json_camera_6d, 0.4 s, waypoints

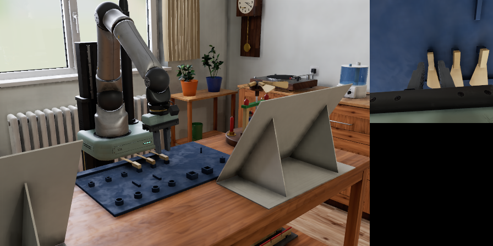R -71 82 1120, 6 96 28, -77 23 -59, 25. Base. Camera 431, -1 -96 -26
{"arm": {"position": [-0.071, 0.082, 1.120], "rotation": [0.631, 0.184, -0.754, -0.774, 0.225, -0.592], "gripper": 0.025}, "base": [0.000, 0.000, 0.000]}

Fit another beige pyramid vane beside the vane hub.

{"arm": {"position": [-0.070, 0.100, 1.126], "rotation": [0.631, 0.182, -0.754, -0.774, 0.218, -0.595], "gripper": 0.025}, "base": [0.000, 0.000, 0.000]}
